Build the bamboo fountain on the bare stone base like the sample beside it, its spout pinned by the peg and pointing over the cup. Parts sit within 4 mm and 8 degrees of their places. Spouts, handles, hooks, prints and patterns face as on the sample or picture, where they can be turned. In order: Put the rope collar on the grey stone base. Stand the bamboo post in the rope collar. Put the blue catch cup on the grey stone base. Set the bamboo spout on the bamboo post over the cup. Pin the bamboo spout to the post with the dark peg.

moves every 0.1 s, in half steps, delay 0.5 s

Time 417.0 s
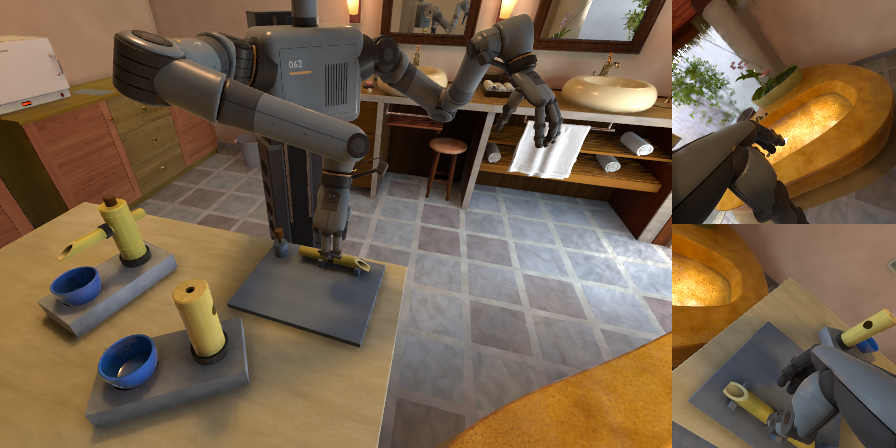C536 R504615392507597523469524408036t517521624i526573625m506573625r487540567e429523384 L612565438500600500449500586096t517513622i529394623m506393625r482393621e592574528

R502512501
R504524500503500499500
R503532499
R501536498500500500500t500503500i500497500m500497500
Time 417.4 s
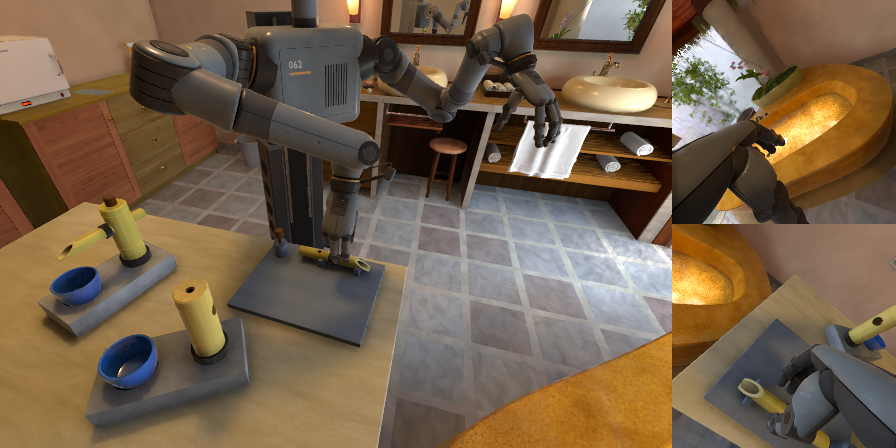C536 R507618393507597524468525408036t517521624i526573625m506573625r487540567e435526384 L611565438500600500449500586096t517513622i529394623m506393625r482393621e592574528

R500532500t500505500i500495500m500495500
R499522502t500501500i500499500m500499500
Rt500506499i500498499m500497499r500500499
Rt500501500i500499500m500498500r500499500
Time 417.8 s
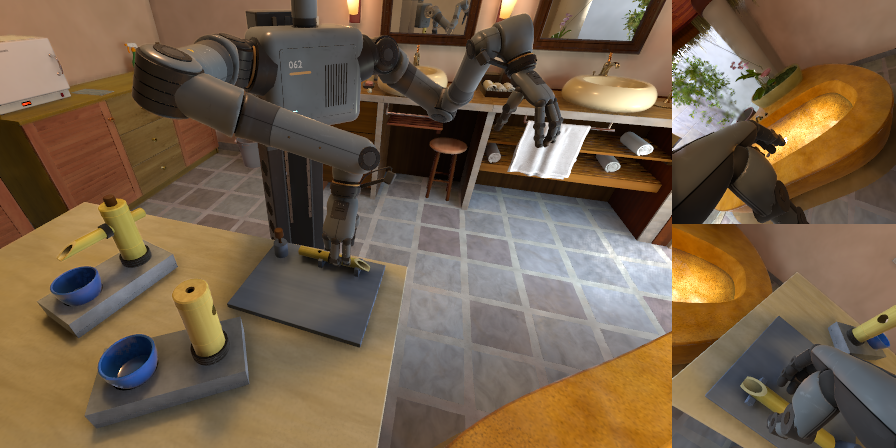C536 R508621393508597525469526409036t517521624i526573625m506573625r487540567e435527383 L612565438500600500449500586096t517513622i529394623m506393625r482393621e592574528

R500500500t500504499i500497500m500497499r500500499
Rt501508498i500495499m500496499r500500497
Rt500503500i500497500m500496500r500500501
Ri500497501m500497501
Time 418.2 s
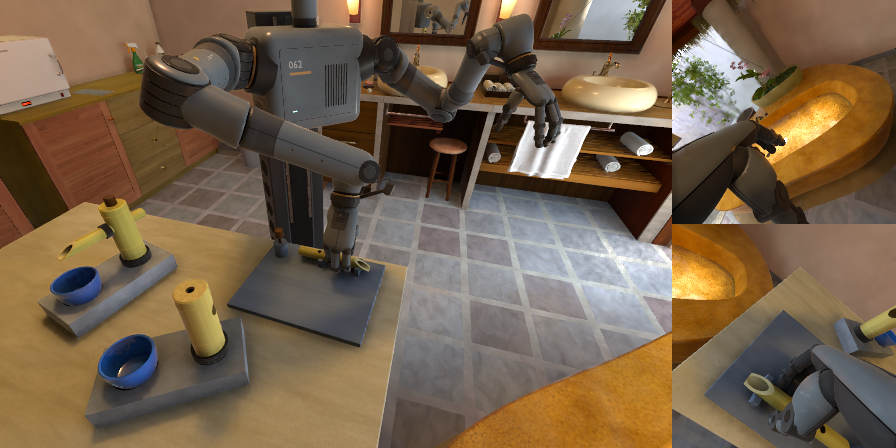C536 R508627393507597524469525409030t517524624i526570625m506570625r487540567e437531383 L612565438500600500449500586096t517513622i529394623m506393625r482393621e592574528

Rt500501500i500499500m500499500r500500502
Rt501510498i500497499m500497499r500500498
Rt502517495i500494498m500494497r500500497
Rt501516495r500500497
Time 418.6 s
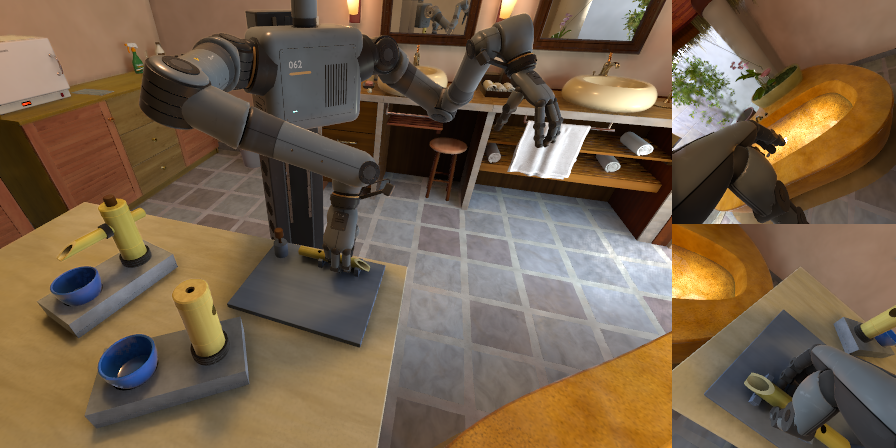C536 R508627393508597524469525409021t517529622i525567624m506567624r487540565e437531383 L611565438500600500449500586096t517513622i529394623m506393625r482393621e592574528

Rt501517495i499491498m500491497r500500497
Rt501516495r500500497
Rr500500497
Rr500500497
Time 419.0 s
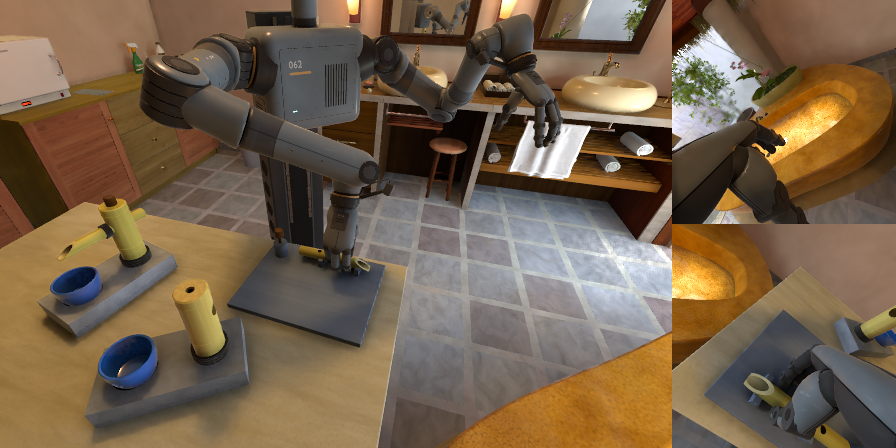C536 R508627393508597524469525409019t517530623i525566624m506566624r487540566e437531383 L611565438500600500449500586096t517513622i529394623m506393625r482393621e592574528

R500490500
R500472500r500501497
R500446500
R498422499
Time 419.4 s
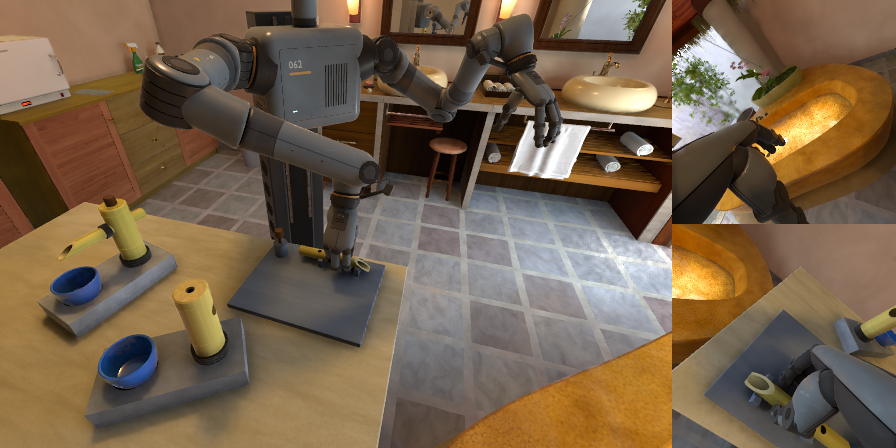C536 R508627393508597524469525409018t517531623i525565624m506565624r487540562e437531383 L612565438500600500449500586096t517513622i529394623m506393625r482393621e592574528

R488410497500506500500r500501499
R469408494500516500500
R451424488500526500500
R438450483500534500500
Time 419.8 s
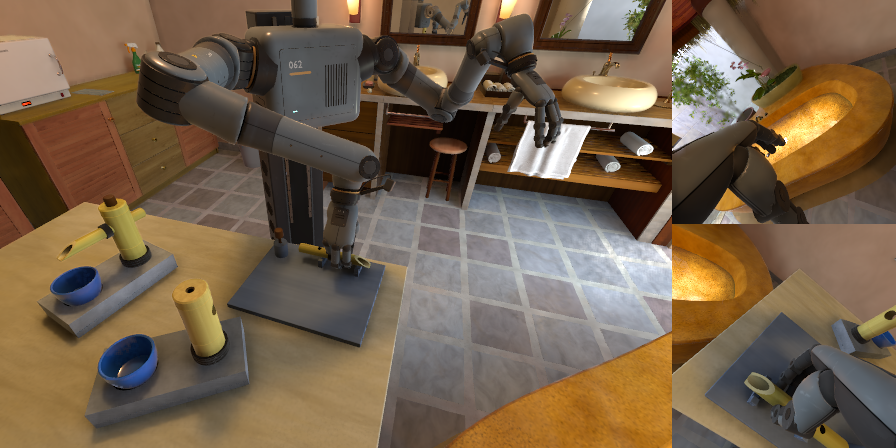C536 R508624393508597524469525409018t517531623i525565625m506565624r487540559e437530383 L612565438500600500449500586096t517513622i529394623m506393625r482393621e592574528

R433470480502538501500
R430482481502538501500
R432486482500538500500
R432486482500538500500
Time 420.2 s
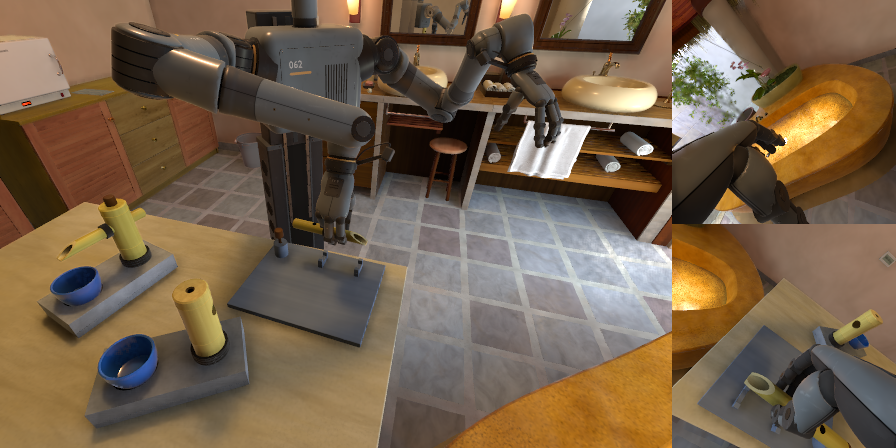C536 R505606392509597523464525410018t517531623i525565625m506565624r487542557e429521385 L612565438500600500449500586096t517513622i529394623m506393625r482393621e592574528

R433486484500538500500
R432486482499538502500
R432486482501538503500
R436486479502538501500
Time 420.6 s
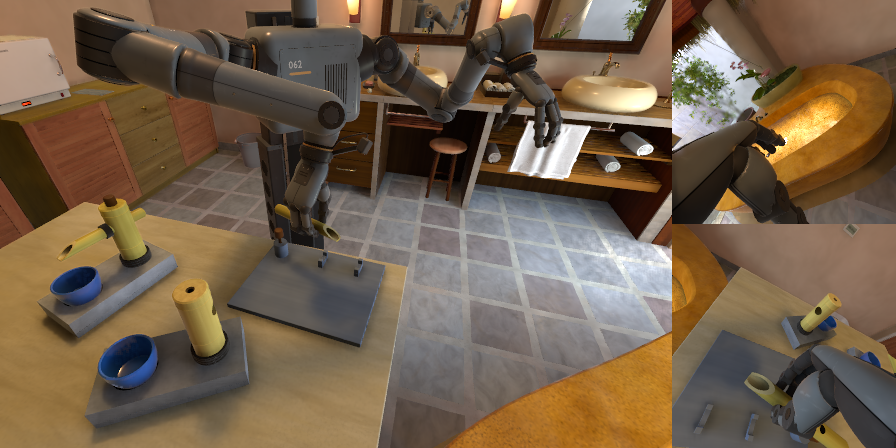C536 R489598388516597520439526425018t517531623i525565625m506565624r487542557e416516389 L611565438500600500449500586096t517513622i529394623m506393625r482393621e592574528

R437486477500538500500
R438484476500536500500
R439484474500536500500
R441486470500538500500
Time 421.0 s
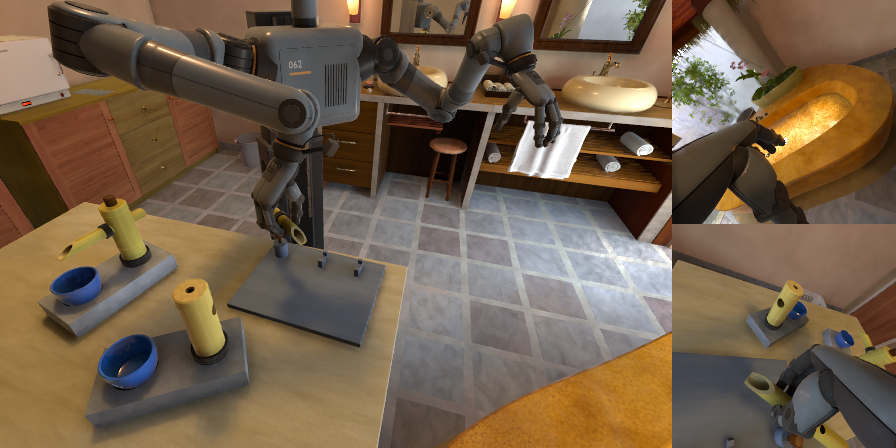C536 R477595384521597515422525443018t517531623i525565625m506565624r487542557e403514395 L611565438500600500449500586096t517513622i529394623m506393625r482393621e592574528

R444486470500538500500
R445486468499538502500
R447486465499538502500
R449486464500538500500
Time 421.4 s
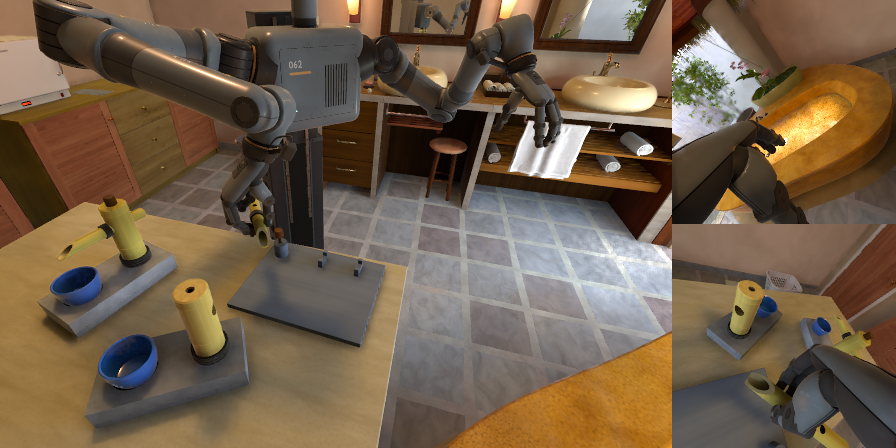C536 R461591378524597508408526470018t517531623i525565625m506565624r487542557e393513402 L611565438500600500449500586096t517513622i529394623m506393625r482393621e592574528

R450484462500538500500
R451484458500536500500
R454486455500536500500
R454486455500538500500
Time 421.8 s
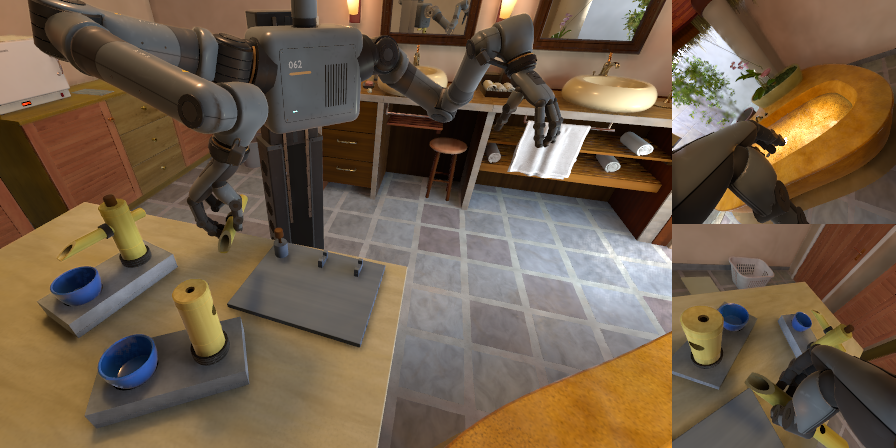C536 R450589372525597501403525494018t517531623i525565625m506565624r487542557e387512409 L611565438500600500449500586096t517513622i529394623m506393625r482393621e592574528

R455486453500538500500
R457486450499538502500e508498491
R461486447499538502500e512496486
R462484446498538499500
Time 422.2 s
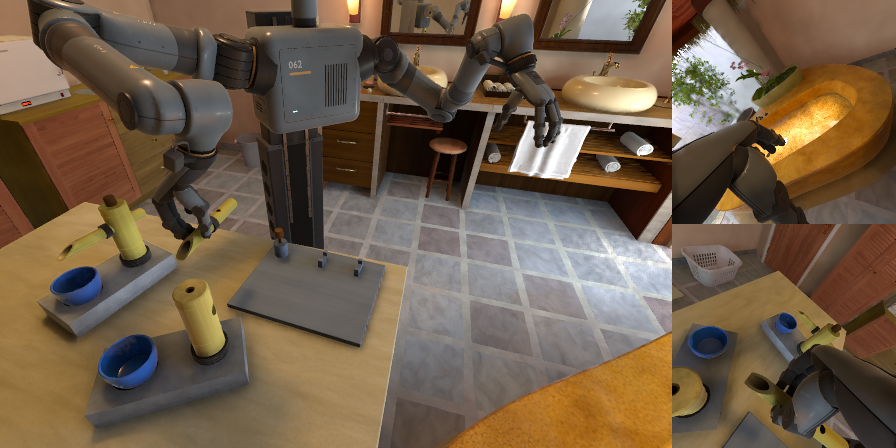C536 R438585362525597493406526524018t517531623i525565625m506565624r487542557e384512412 L611565438500600500449500586096t517513622i529394623m506393625r482393621e592574528

R463484444498538499500
R463486444500538500500
R463486444500536500500
R463486444498536499500
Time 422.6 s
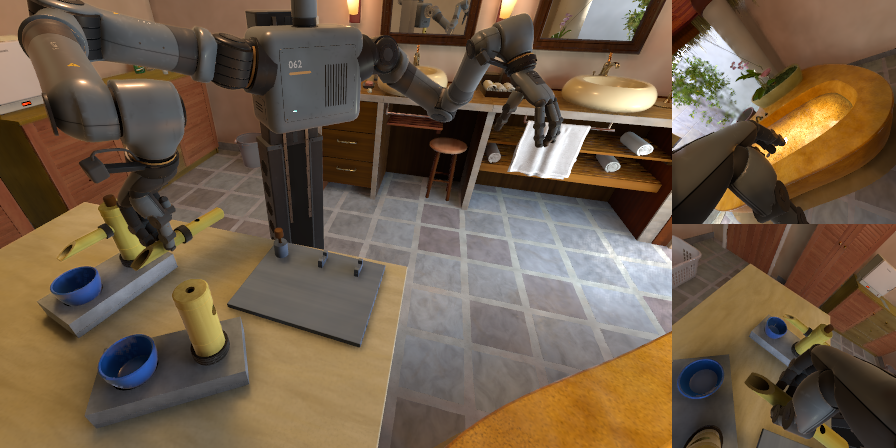C536 R430583353522597487415525547018t517531623i525565625m506565624r487542557e385512411 L611564438500600500449500586096t517513622i529394623m506393625r482393621e592574528

R463488444497538501500t503516495m500491496r500501499
R463492444499538502500
R464510447500536500500
R468542451498532499500
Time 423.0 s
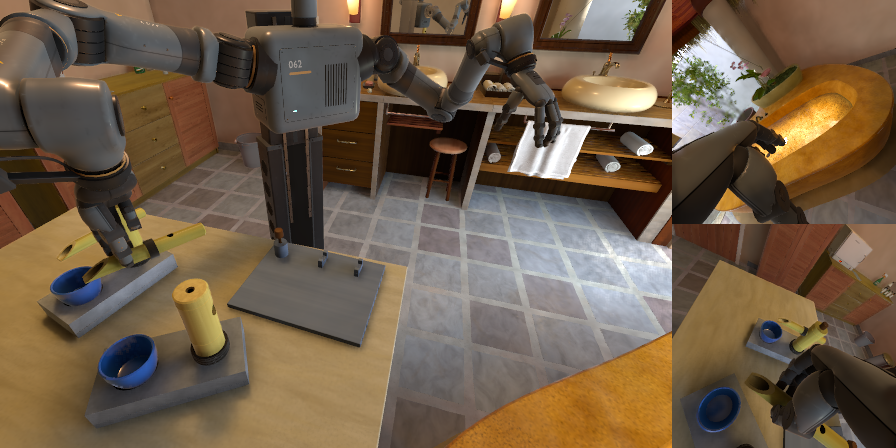C536 R421579341517597481432525569018t517531623i525565625m506565624r487542557e389512406 L611565438500600500449500586096t517513622i529394623m506393625r482393621e592574528

R475570463497524501500
R488588481
R496582495
R499560502
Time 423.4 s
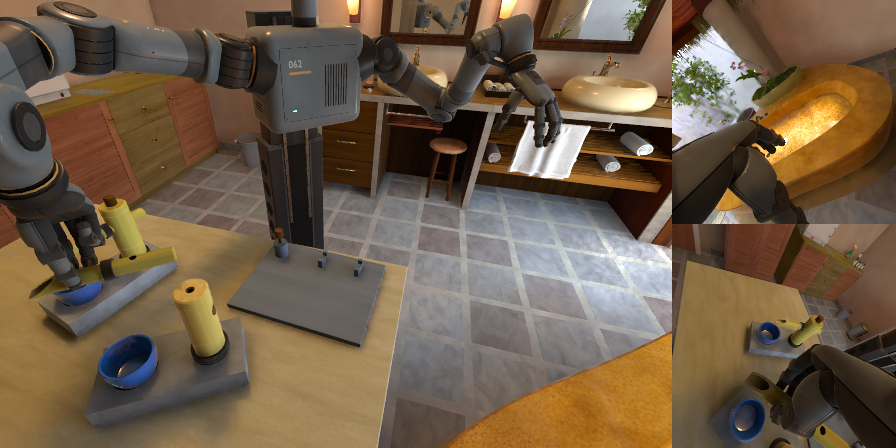C536 R412577327511597477457525587018t518531623i525565625m506565624r486543556e395515400 L611565438500600500449500586096t517513622i529394623m506393625r482393621e592574528

R501534503
R502514501500500500500
R500502500
hold
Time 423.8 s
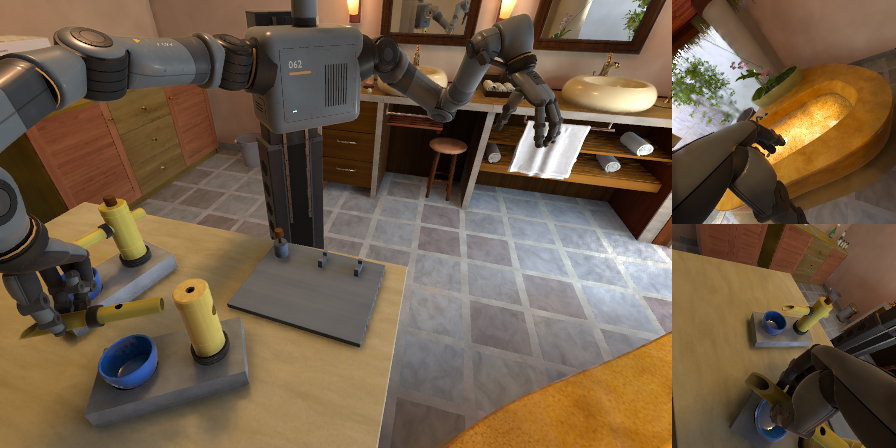C536 R408593321507597475470526592018t518531623i525565625m506565624r486543556e402523394 L611565438500600500449500586096t517513622i529394623m506393625r482393621e592574528

hold
hold
Rt501516495
hold
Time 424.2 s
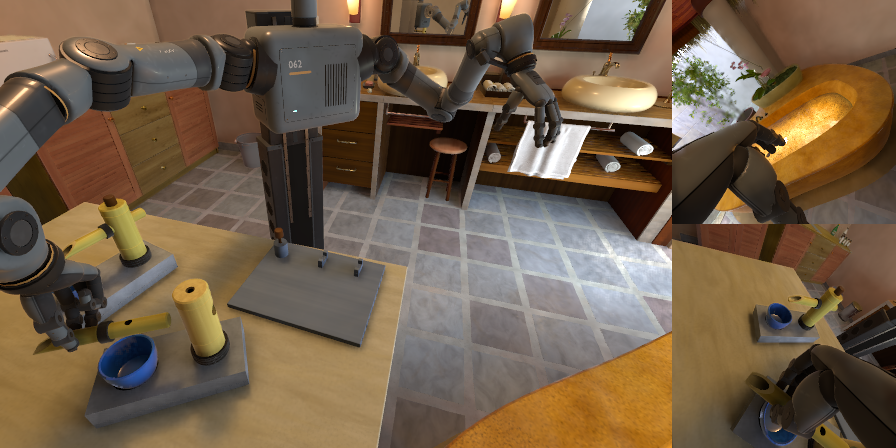C536 R408600321507597475470526592018t518531623i525565625m506565624r486543556e402527393 L611565438500600500449500586096t517513622i529394623m506393625r482393621e592574528

R500498500
hold
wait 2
R505498503501498498500
R510498503503496499500
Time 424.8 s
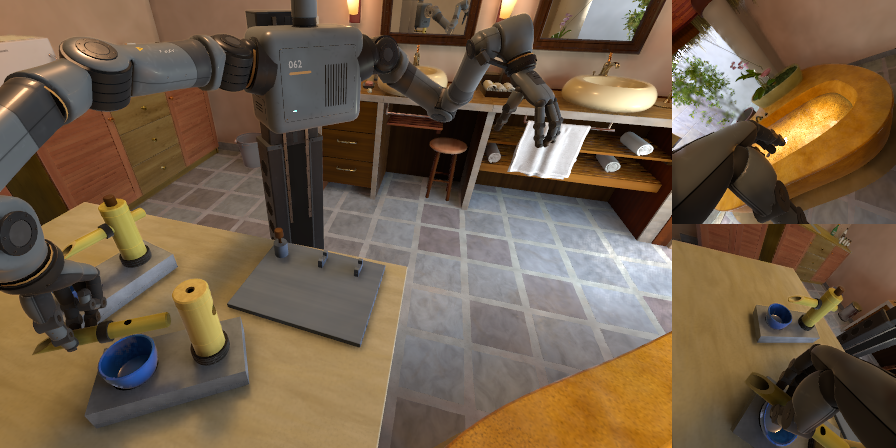C536 R408599321507597475470526592018t518531623i525565625m506565624r486543556e402527393 L611565438500600500449500586096t517513622i529394623m506393625r482393621e592574528

R514500504
R514500504503498499500
hold
hold
R502500501
